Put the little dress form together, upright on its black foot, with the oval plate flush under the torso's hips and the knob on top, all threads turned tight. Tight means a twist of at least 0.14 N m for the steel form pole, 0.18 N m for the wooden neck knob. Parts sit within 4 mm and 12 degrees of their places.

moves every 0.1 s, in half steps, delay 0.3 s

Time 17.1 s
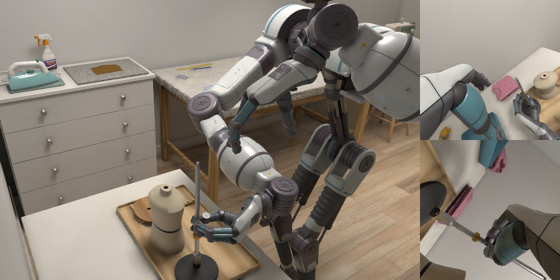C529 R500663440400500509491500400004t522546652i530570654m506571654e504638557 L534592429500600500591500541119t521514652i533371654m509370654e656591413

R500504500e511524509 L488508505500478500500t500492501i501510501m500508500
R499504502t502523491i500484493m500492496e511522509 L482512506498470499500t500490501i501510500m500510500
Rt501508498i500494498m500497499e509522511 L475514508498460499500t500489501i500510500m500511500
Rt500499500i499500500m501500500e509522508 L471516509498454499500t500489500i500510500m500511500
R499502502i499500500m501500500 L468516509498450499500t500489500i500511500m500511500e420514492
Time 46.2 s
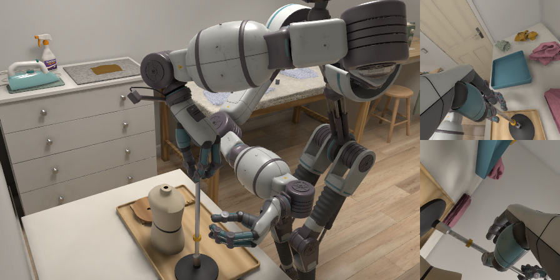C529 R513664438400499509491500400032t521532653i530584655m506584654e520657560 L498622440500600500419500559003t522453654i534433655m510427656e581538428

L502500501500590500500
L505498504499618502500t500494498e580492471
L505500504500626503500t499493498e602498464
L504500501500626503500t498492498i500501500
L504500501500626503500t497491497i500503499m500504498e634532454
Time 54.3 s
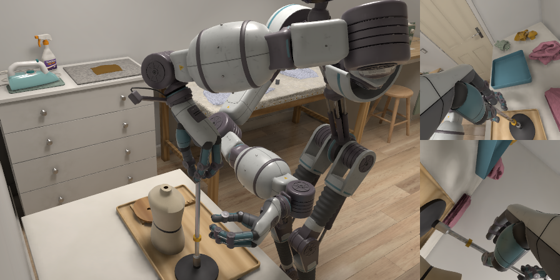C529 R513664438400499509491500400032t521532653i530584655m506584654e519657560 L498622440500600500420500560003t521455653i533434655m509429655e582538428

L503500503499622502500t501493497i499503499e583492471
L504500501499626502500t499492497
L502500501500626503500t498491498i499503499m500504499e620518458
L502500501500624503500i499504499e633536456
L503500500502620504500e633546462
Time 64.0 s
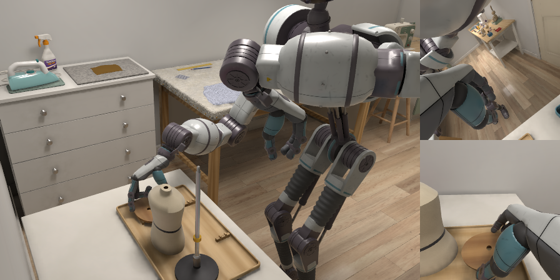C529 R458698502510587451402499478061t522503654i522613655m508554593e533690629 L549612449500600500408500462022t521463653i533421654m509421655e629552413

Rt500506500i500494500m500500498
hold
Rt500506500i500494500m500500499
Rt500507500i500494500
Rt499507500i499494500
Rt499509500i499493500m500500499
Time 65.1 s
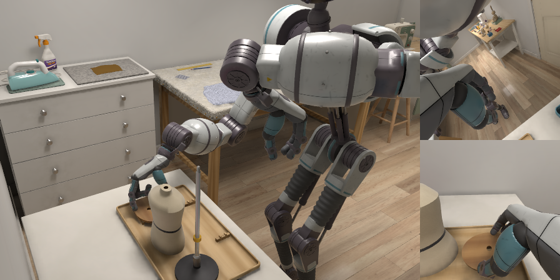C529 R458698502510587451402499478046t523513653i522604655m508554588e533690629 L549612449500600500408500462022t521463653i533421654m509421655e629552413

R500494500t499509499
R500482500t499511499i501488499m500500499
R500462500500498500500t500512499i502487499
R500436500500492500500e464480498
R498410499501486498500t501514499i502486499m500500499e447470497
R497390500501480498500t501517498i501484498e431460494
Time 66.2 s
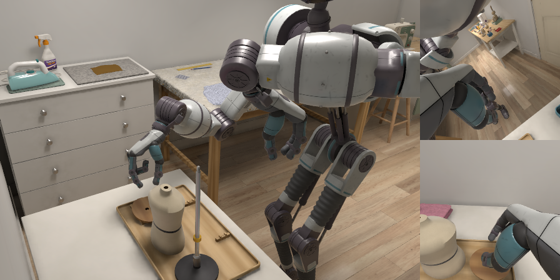C529 R458671502517587454407499464021t522529653i522587654m509554589e520683627 L549612449500600500408500462022t521463653i533421654m509421655e629552413

Rt500506500i501496500
Rt500505500i501496500
R500500500t500505500i500496500
Rt500504500i500496500
Rt500504500i500496500
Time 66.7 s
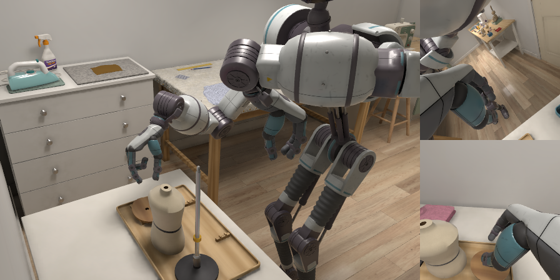C529 R458670502518587454407500462017t522532653i523584655m509554593e517680627 L549612449500600500408500462022t521463653i533421654m509421655e629552413

Rt499504500i500496500
Rt499505500i500496500
Rt499505500i500496500
Rt500505500i500496500
Rt500505500i500496500
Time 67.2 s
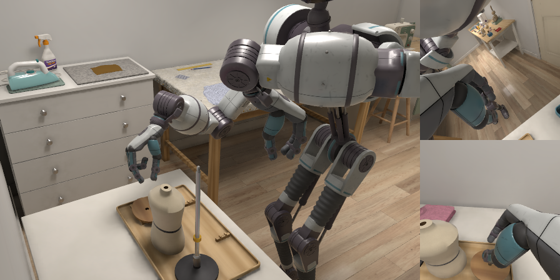C529 R458669502519587454407500462007t522539653i523578655m509554593e517680627 L549612449500600500408500462022t521463653i533421654m509421655e629552413

Rt500505500i500496500
Rt500505500i500496500
Rt500505500i500495500
Rt500505500i500495500
R500504500t500495500i500502500
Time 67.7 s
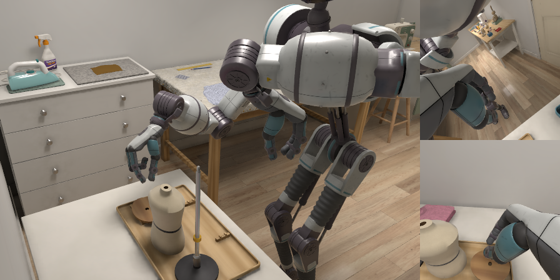C529 R458669502519587454407500462000t521546654i524572655m508554593e517680627 L549612449500600500408500462022t521463653i533421654m509421655e629552413

R498512499500498500500t500491500i499507500
R497526500500496500500t500487500i499511500
R494544500500492500500t500487500i499512500
R492560501500488500500t500488500i499511500
R490568499500486500500t500488500i498511500
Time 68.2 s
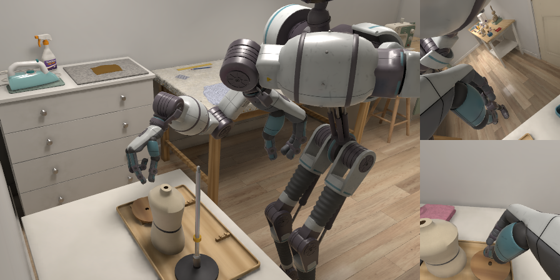C529 R458671502519587454408500462000t521544654i524573655m508554593e517681627 L549612449500600500408500462022t521463653i533421654m509421655e629552413

R490562499499488502500t500489500i498511500
R494546500499492502500t500488500i498511500
R497528500t500488500i499512500
R500514500498498499500t500488500i500511500
Rt500488500i500511500
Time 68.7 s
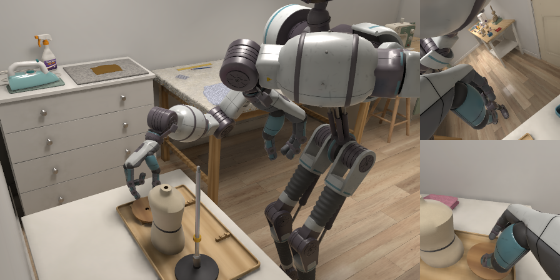C529 R456685502523587457412500453026t521526654i522591655m509554593e519682631 L549612449500600500408500462022t521463653i533421654m509421655e629552413

R500500500500500500500t500488500i500511500
Ri500509499
hold
hold
R500508500i500501500
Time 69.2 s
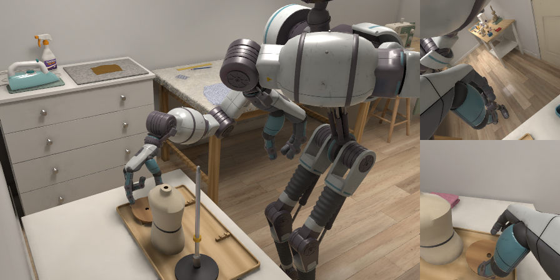C529 R456688502524587456413500451053t521508654i521608655m508554593e520682632 L549612449500600500408500462022t521463653i533421654m509421655e629552413

R500522500500498500500
R500540500
R500548500500498500500
R500542500500498500500
R500528500
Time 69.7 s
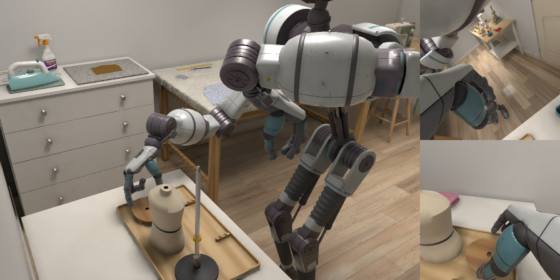C529 R456691502524587457413500451058t521505654i521612654m508554593e521683632 L549612449500600500408500462022t521463653i533421654m509421655e629552413

hold
R502506501
Rt500498499i500499500
Rt500502499
Rt500505500i500492501m500500499
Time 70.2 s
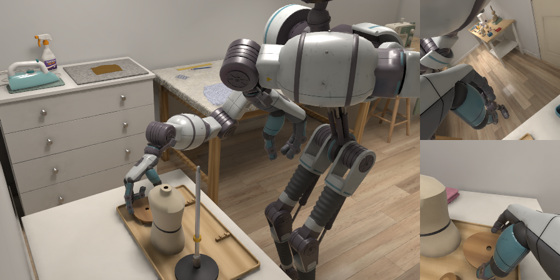C529 R456698502525587457414500450059t521504654i521612654m508554593e523684633 L549612449500600500408500462022t521463653i533421654m509421655e629552413

Rm500500498
Rt500507501i501491501m500500497
Rm500500497
Rt500506500i501493500
Rt500507500i500493500m500500498
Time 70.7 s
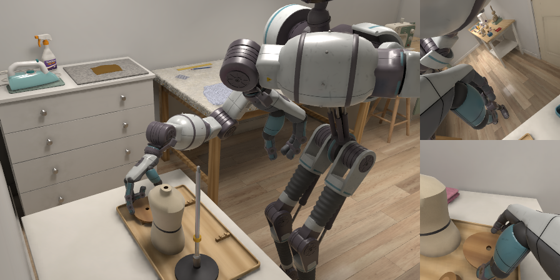C529 R456698502525587457414500450057t522505653i521610655m508554592e523684633 L549612449500600500408500462022t521463653i533421654m509421655e629552413

Rt500508500i500492500m500500498
R498504499t499510500i500491500
Rt499509499i500490499m500500498
R501502498t499509499i500490499
Rt499510499i500489499
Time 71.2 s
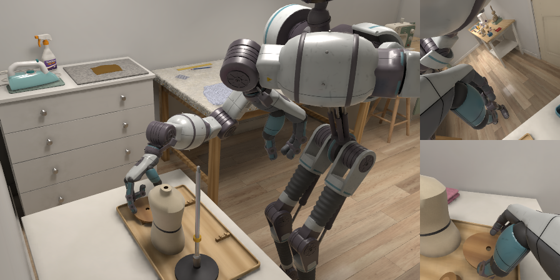C529 R456698502525587457414499450047t523512654i522603655m509555588e523684633 L549612449500600500408500462022t521463653i533421654m509421655e629552413

R500498500t499512499i500488499m500500499
R500496500i501487499
R500490500t500514499i501486499m500500499
R500482500
R500474500t501516500i502484499m500500499
R500472500
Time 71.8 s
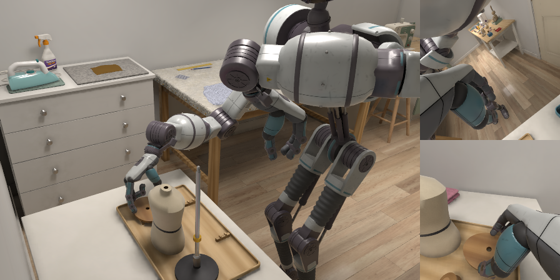C529 R456697502525587457413500450047t521512653i521602655m509555586e523684633 L549612449500600500408500462022t521463653i533421654m509421655e629552413

R500474500t501518499i502482498m500500498
R500482500
R500490500t501520498i502481498
Rt501521498i502480498m500500499
Rt501522498i502479498
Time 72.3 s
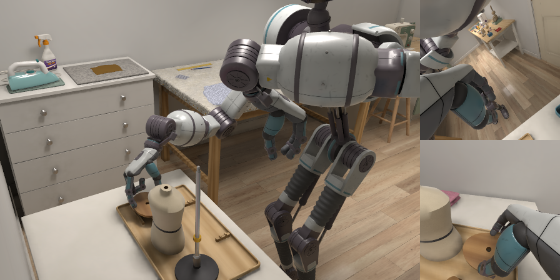C529 R456691502525587457413500450046t522512654i522602655m509555584e521683632 L549612449500600500408500462022t521463653i533421654m509421655e629552413

Rt501523497i502478497m500500499
hold
R500498500t501525497i502476497m500500499
R500492500t501526497i502475497
R500476500t501527497i502474496m500501499
R500458500500498500500t502528496i503473496m500501499
R498432499500496500500t502529496i503472496
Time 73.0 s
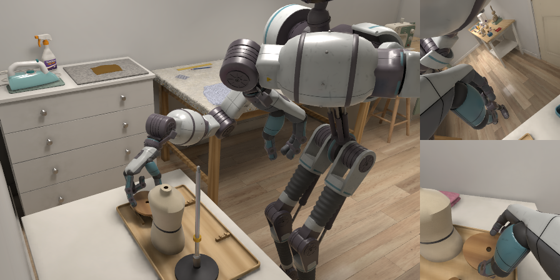C529 R456691502525587457414500450046t522512654i522602655m509555582e521683632 L549612449500600500408500462022t521463653i533421654m509421655e629552413

R498408499500492500500t502530496i503471496m500500499e454468492
R498384499500488500500t502531496i503470495
R498370499500484500500
R497364500501482498500t502533495i503468494m500500499
R497360500501480498500
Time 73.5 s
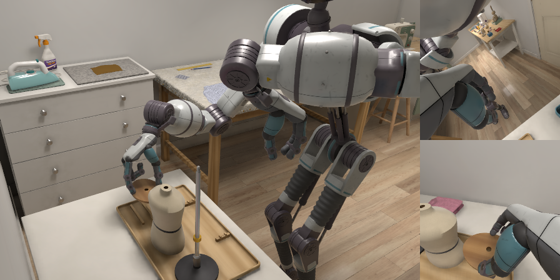C529 R456675502526587458415499447046t522512654i522602655m509555581e515679630 L549612449500600500408500462022t521463653i533421654m509421655e629552413

R498358499500480500500t502534495i503466494m500500498
R498358499500480500500
R500358497500480500500
R500358497500482497500
R507374485500482497500
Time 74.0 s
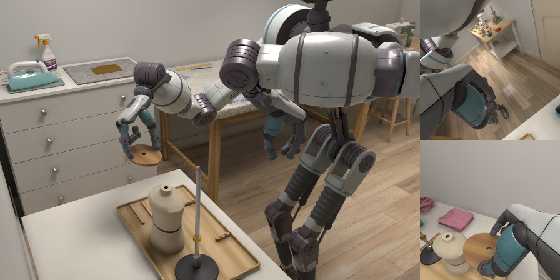C529 R456641502532587463425499434046t521512654i521602655m509555579e498664624 L549612449500600500408500462022t521463653i533421654m509421655e629552413

R518396470500482500500
R535432443500480500500
R553458419500482500500e486458433
R567482397500482500500e485454447
R574494387500482500500e477442462
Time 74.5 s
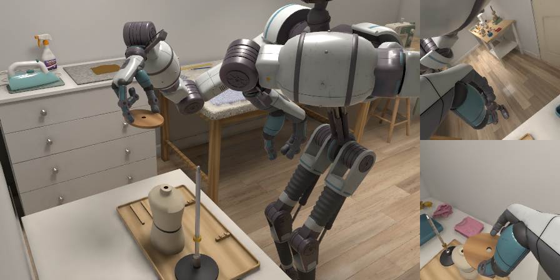C529 R458610498538587468436500423046t521512654i521602655m509555579e485645612 L549612449500600500408500462022t521463653i533421654m509421655e629552413

R576498384498482499500e472428468
R576500384497482500500e473422464
R575500385497482500500e491438440
R576502384498482499500e513464414
R577504386498484499500
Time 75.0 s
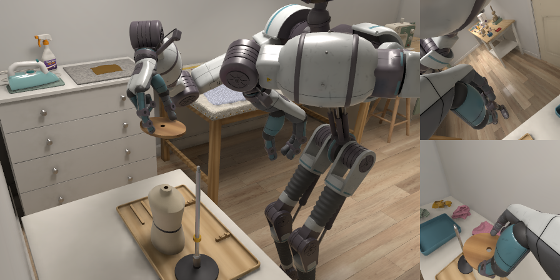C529 R476606472543587476450501413046t521512654i521602655m509555579e479631599 L549612449500600500408500462022t521463653i533421654m509421655e629552413

R571504392497486500500
R557508415497488500500
R542512439497490500500
R522514466
R509512487
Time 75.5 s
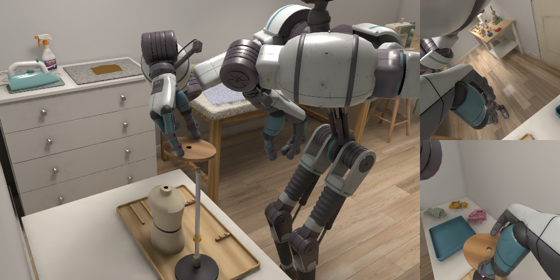C529 R494607445546587483463501407046t521512654i521602655m509555579e482620578 L549612449500600500408500462022t521463653i533421654m509421655e629552413

R500506497
hold
hold
hold
R500506500
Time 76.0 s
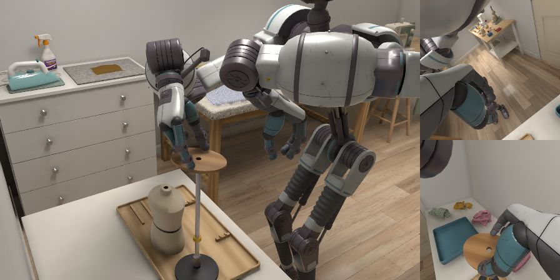C529 R498609438547587483466500406046t521512654i521602655m509555579e486620571 L549612449500600500408500462022t521463653i533421654m509421655e629552413

R502512501
R502518501
R500520500
R500518500
R500514500
hold
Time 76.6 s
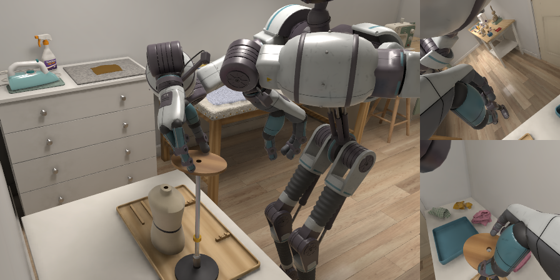C529 R498611438547587483466500406046t521512654i521602655m509555579e486622571 L549612449500600500408500462022t521463653i533421654m509421655e629552413

hold
R500500500
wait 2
R500504500502500501500
R502508501
R502516501
R500526500
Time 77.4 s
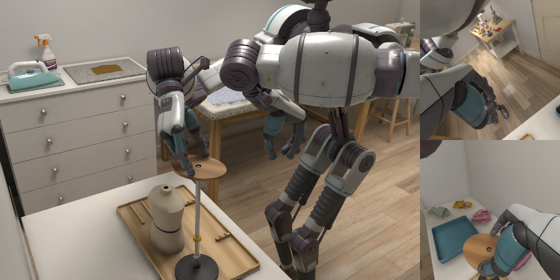C529 R498614438547587483466500406046t521512654i521602655m509555579e486624572 L549612449500600500408500462022t521463653i533421654m509421655e629552413

R500542500
R500558500
R500576500
R500588500e511542520
R500596500
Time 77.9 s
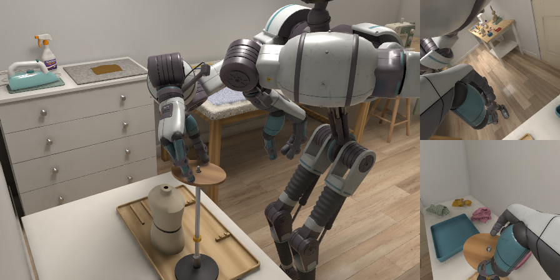C529 R498620438546587484466500406046t521512654i521602655m509555579e487626573 L549612449500600500408500462022t521463653i533421654m509421655e629552413

R499596502
R499596502
R500596500
R500592500
R500586500
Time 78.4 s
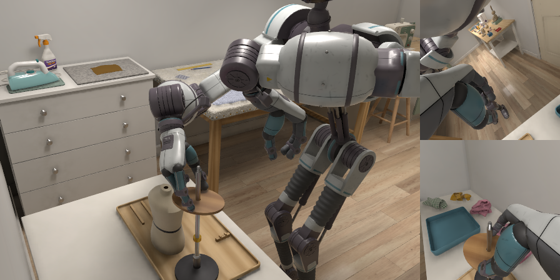C529 R499641438546587484466500406046t521512654i521602655m509555579e491638578 L549612449500600500408500462022t521463653i533421654m509421655e629552413

R500568500
R500548500
R500528500
R500516500
hold
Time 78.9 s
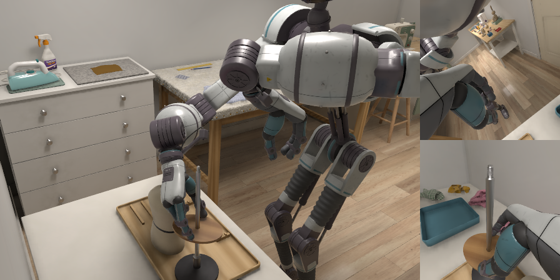C529 R498663439547587484466500406046t521512654i521602655m509555579e496648581 L549612449500600500408500462022t521463653i533421654m509421655e629552413

R502502501
hold
hold
hold
Rt502531495i504470495m500500501 L500486500t500504500i500496500m500496500
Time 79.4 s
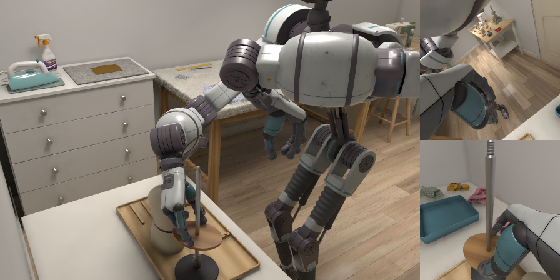C529 R498667439546587484466500406046t521512654i521602655m509555579e497650582 L549612449500600500408500462022t521463653i533421654m509421655e629552413

Rt501516499i502486499m500499506 L500468500t500508500i500493500m500492500
Rt500498500i501504500m500501509 L500440500500498500500t500511500i500490500m500490500e502476507
R500500500t500491500i500510500m500499512 L499418502t500511500i500489500m500489500e504444517
Rt500490499i500512499m500500509 L495400503m500493500e504410530
Rt499489499i499511499 L490392505500498500500i500496500e500388543
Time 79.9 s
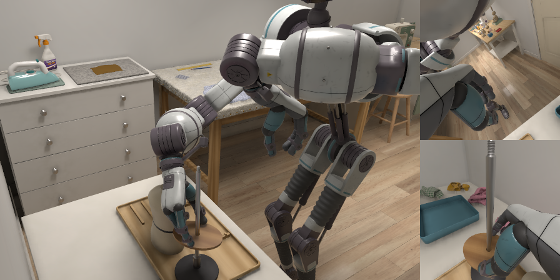C529 R498668439546587484466500406046t522512654i522602655m509555582e497650582 L549608449500600500408500462032t521468653i533416654m509415655e629551413

Rt500495500i500503500 L474402509e482394545
Rt499500500i500499500 L450422515500498500500e458418540
R498494499t500502500 L421454522500496500500e424456527
R497488497e490488499 L394478528e396484519
R492472501 L379494533498496499500e378502516
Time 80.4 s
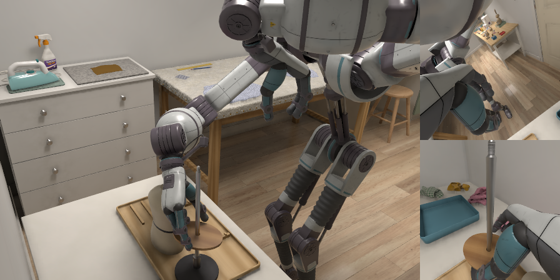C529 R499667439546587484466500406063t521501653i521614654m509555593e497650582 L546584450500600500408500460050t521477653i533407654m509407655e629530421

R485462505 L372498538e374498527
R468458512 L370502541499498502500e374492539
R449458519 L370500541499498502500e375488551
R434454530 L370500541499496502500e378492556
R426446537 L368500540e381498561
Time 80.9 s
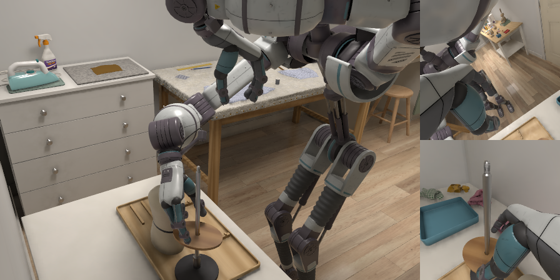C529 R497662439546587484466500406060t521503653i522612654m509555593e495647582 L519579458501600500410501457050t521477653i533407654m509407655e603524427

R432428542 L377510536500496503500e388508560
R440412546 L392526534e401518554
R447412549 L419552523499496502500e423528537
R450434555 L447578515e447536518
R445480567 L472608505499496502500e470548495
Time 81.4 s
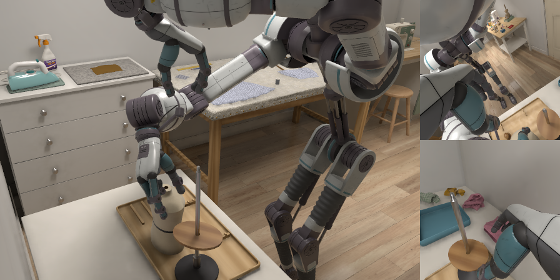C529 R481647448546587483466500406060t521503653i522612654m509555593e488639586 L487581469501600501411501455050t521477653i533407654m509407655e572523442

R436520574 L489628501e482550484
R427554582 L497634497499496502500e491554477
R421568585 L498636499e492576467
R425570584e500518543 L501636498500496500500e490584468
R433566575e503524555 L501638498e487576478
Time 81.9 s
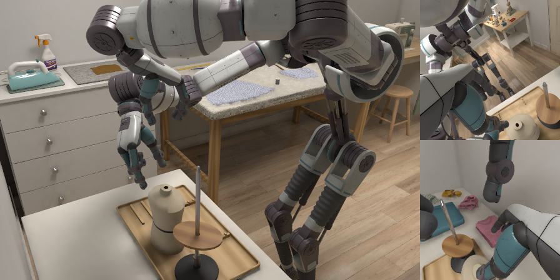C529 R466640464546587483466500406060t521503653i522612654m509555593e482635596 L477605472501600500412501453050t521477653i533407654m509407655e558533446

R452548556 L500622497499498502500e486560488
R468540541 L501616498499498502500e487558491
R483512520 L500580500e491538495
R495502506 L501552498500498500500e492522501
L503532500e494516500
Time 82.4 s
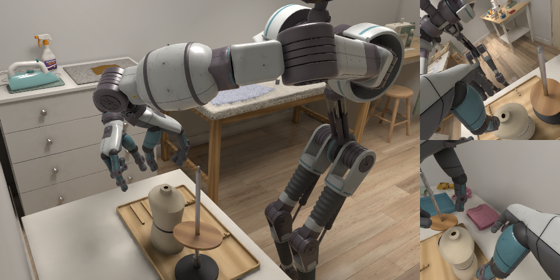C529 R450656482547587484466500406060t521503653i522612654m509555593e482641611 L477638472501600500413501451050t521477653i533407654m509407655e555551440

Le500504500
hold
hold
hold
hold
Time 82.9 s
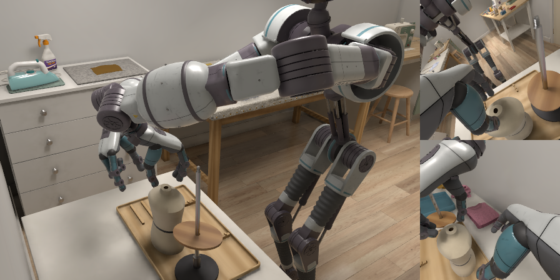C529 R449656483546587483466500406060t521503653i522612654m509555593e482641613 L477648472501600500414500450050t521477653i533407654m509407655e553557440

L500510500
L501522498500498500500e502526491
L503534500e505542485
L501536498500498500500
L500528500
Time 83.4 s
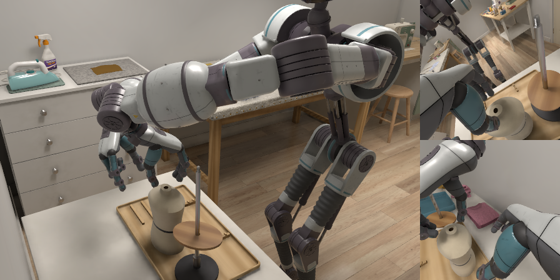C529 R449656483546587484466500406060t521503653i522612654m509555593e482641613 L477649472501600500414501450050t521477653i533407654m509407655e553557440

L498514499
hold
hold
R500500500
Lt500496500i500503500m500504500
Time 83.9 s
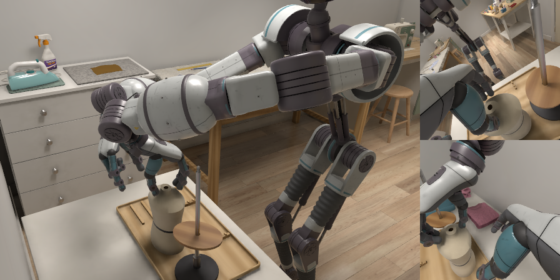C529 R449656483546587484466500406060t521503653i522612654m509555593e482641613 L477655472501600500414501449050t521477653i533407654m509407655e553564438

Lt500494500i500504500m500505500
Li500504500m500505500
Lt500496500i500504500m500505500
Lt500497500i500504500m500505500
Lt500497500i500504500m500505500
Lt500497500i500504500m500505500
